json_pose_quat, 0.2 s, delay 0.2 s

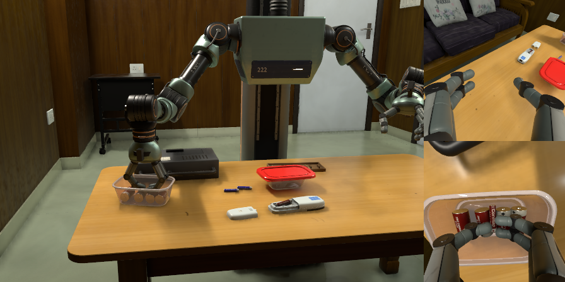R 529 -485 27, 0 1 -100, 26 97 1, 4, tips 0 -13 129, 12 9 130, -12 9 131. L 541 236 184, 64 -53 -56, -64 -77 0, 68, tips 0 43 146, 12 -42 147, -12 -43 147. Base. Camera 1533 -407 420, -96 10 -24, 10 99 0
{"right": {"position": [0.529, -0.485, 0.027], "rotation": [0.002, -0.130, -0.992, -0.004], "gripper": 0.004, "thumb": [0.000, -0.013, 0.129], "index": [0.012, 0.009, 0.130], "middle": [-0.012, 0.009, 0.131]}, "left": {"position": [0.541, 0.236, 0.184], "rotation": [0.161, 0.829, -0.302, 0.442], "gripper": 0.068, "thumb": [0.000, 0.043, 0.146], "index": [0.012, -0.042, 0.147], "middle": [-0.012, -0.043, 0.147]}, "base": [0.000, 0.000, 0.000]}

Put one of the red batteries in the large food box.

{"right": {"rotation": [0.002, -0.130, -0.991, -0.004], "gripper": 0.007, "thumb": [0.000, -0.015, 0.130], "index": [0.012, 0.011, 0.130], "middle": [-0.012, 0.011, 0.131]}, "left": {"index": [0.012, -0.043, 0.147], "middle": [-0.012, -0.042, 0.147]}}
